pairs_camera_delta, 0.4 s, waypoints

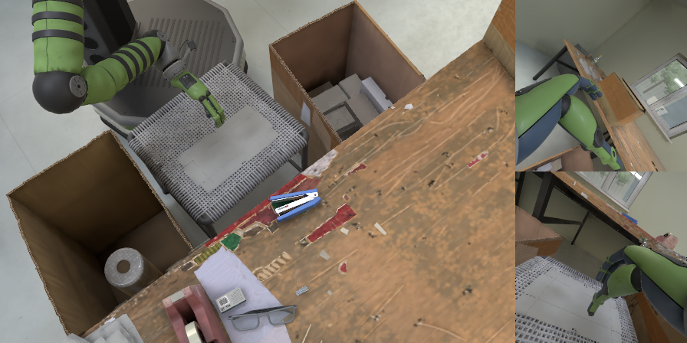R -125 -152 1431, 35 65 67, 54 44 -71, 50, tips 15 9 146, 23 73 143, 6 73 143. L 266 -758 1236, 23 91 -33, -97 24 -2, 118, tips 15 27 141, 23 -110 144, 6 -110 144. Camera 1787, -8 -41 -91

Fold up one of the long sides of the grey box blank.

R: position x=-5 y=-3 z=+17 rotation rx=-2.7 ry=+1.3 rz=-0.9 grip=-1 thumb thumb_x=+0 thumb_y=+0 thumb_z=+0 index index_x=+0 index_y=+1 index_z=+0 middle middle_x=+0 middle_y=+0 middle_z=-1 | L: position x=+0 y=+0 z=+0 rotation rx=-0.1 ry=+0.1 rz=+0.0
